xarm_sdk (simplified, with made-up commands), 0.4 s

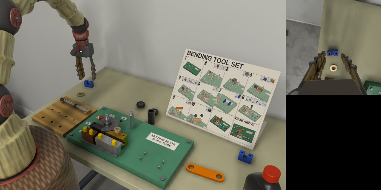R 555 484 69, 0 0 -100, 51 -86 0, 58. Base. Camera -3 -655 754, 53 65 -55, 76 -65 -3
arm.set_servo_cartesian([555.0, 483.9, 69.2, 179.9, 0.4, 30.6])
arm.set_gripper_position(372)
base.move(0.0, 0.0, 0.0)

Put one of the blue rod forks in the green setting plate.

arm.set_servo_cartesian([555.8, 484.5, 64.7, 179.9, 0.4, 30.6])
